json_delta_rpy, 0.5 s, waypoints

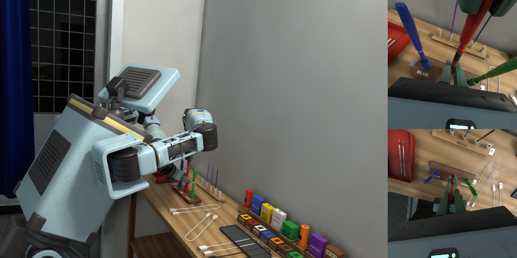R 527 34 197, 1 0 -100, 38 -93 0, 12. L 527 34 77, 83 4 -56, 5 -100 -1, 9. Base. Camera -399 -1254 678, 58 79 -21, 82 -57 9

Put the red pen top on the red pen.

{"right": {"position": {"x": -0.4, "y": -0.3, "z": -19.8}, "grip": 0.00}, "left": {"position": {"x": 0.4, "y": 0.4, "z": -1.0}, "rotation": {"roll": 0.0, "pitch": 0.1, "yaw": 0.0}, "grip": 0.00}, "base": {"forward": 0.0, "left": 0.1, "turn_left": 0.0}}
